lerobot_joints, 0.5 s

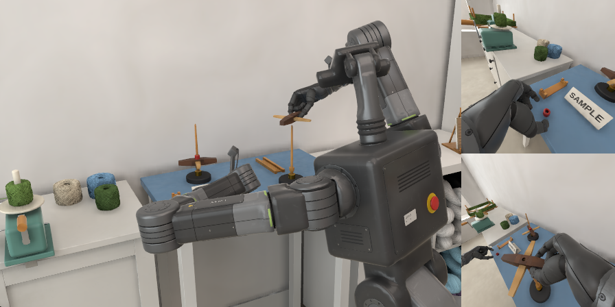R joints 165 -2 142 99 77 82 121, 516 -243 236, -14 71 -69, 98 19 -1, 8, tips 15 30 124, 16 62 126, 6 44 70, -10 40 62, -20 37 57. L joints 92 50 -87 134 26 -93 149, 530 155 36, 54 -42 -72, -61 -79 0, 28, tips 15 -17 124, 15 -77 125, 6 -43 74, -10 -41 66, -22 -39 59. Torso joints 143. Base. Camera -493 957 638, 71 -63 -32, -67 -74 -4
{"right_j1.pos": 165.3, "right_j2.pos": -1.7, "right_j3.pos": 142.1, "right_j4.pos": 99.0, "right_j5.pos": 76.7, "right_j6.pos": 81.5, "right_j7.pos": 121.2, "right_grip.pos": 9, "right_thumb_x.pos": 15.1, "right_thumb_y.pos": 29.7, "right_thumb_z.pos": 124.2, "right_index_x.pos": 15.9, "right_index_y.pos": 62.5, "right_index_z.pos": 125.6, "right_middle_x.pos": 6.2, "right_middle_y.pos": 43.6, "right_middle_z.pos": 69.7, "right_ring_x.pos": -9.5, "right_ring_y.pos": 39.8, "right_ring_z.pos": 62.0, "right_little_x.pos": -19.8, "right_little_y.pos": 37.4, "right_little_z.pos": 57.2, "left_j1.pos": 91.5, "left_j2.pos": 49.7, "left_j3.pos": -86.7, "left_j4.pos": 133.8, "left_j5.pos": 26.1, "left_j6.pos": -93.5, "left_j7.pos": 148.8, "left_grip.pos": 29, "left_thumb_x.pos": 15.3, "left_thumb_y.pos": -16.6, "left_thumb_z.pos": 123.9, "left_index_x.pos": 15.0, "left_index_y.pos": -76.6, "left_index_z.pos": 125.3, "left_middle_x.pos": 5.9, "left_middle_y.pos": -43.2, "left_middle_z.pos": 74.0, "left_ring_x.pos": -9.6, "left_ring_y.pos": -40.7, "left_ring_z.pos": 66.1, "left_little_x.pos": -21.6, "left_little_y.pos": -39.0, "left_little_z.pos": 59.3, "t1.pos": 143.4, "forward.pos": 0.0, "left.pos": 0.0, "turn_left.pos": 0.0}

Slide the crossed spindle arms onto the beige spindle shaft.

{"right_j1.pos": 163.4, "right_j2.pos": -1.3, "right_j3.pos": 142.0, "right_j4.pos": 100.5, "right_j5.pos": 78.2, "right_j6.pos": 81.7, "right_j7.pos": 118.9, "right_grip.pos": 0, "right_thumb_x.pos": 16.1, "right_thumb_y.pos": 40.7, "right_thumb_z.pos": 121.2, "right_index_x.pos": 16.9, "right_index_y.pos": 51.5, "right_index_z.pos": 122.6, "right_middle_x.pos": 6.1, "right_middle_y.pos": 43.5, "right_middle_z.pos": 70.1, "right_ring_x.pos": -9.7, "right_ring_y.pos": 40.0, "right_ring_z.pos": 62.2, "right_little_x.pos": -19.8, "right_little_y.pos": 36.4, "right_little_z.pos": 58.2, "left_j1.pos": 89.3, "left_j2.pos": 46.7, "left_j3.pos": -88.1, "left_j4.pos": 129.7, "left_j5.pos": 22.6, "left_j6.pos": -92.1, "left_j7.pos": 149.2, "left_grip.pos": 21, "left_thumb_x.pos": 15.3, "left_thumb_y.pos": -21.6, "left_thumb_z.pos": 123.9, "left_index_x.pos": 15.1, "left_index_y.pos": -69.4, "left_index_z.pos": 125.3, "left_middle_x.pos": 5.9, "left_middle_y.pos": -43.3, "left_middle_z.pos": 74.2, "left_ring_x.pos": -9.6, "left_ring_y.pos": -40.7, "left_ring_z.pos": 66.2, "left_little_x.pos": -21.4, "left_little_y.pos": -39.0, "left_little_z.pos": 59.3, "t1.pos": 143.1, "forward.pos": 0.0, "left.pos": 0.0, "turn_left.pos": 0.0}
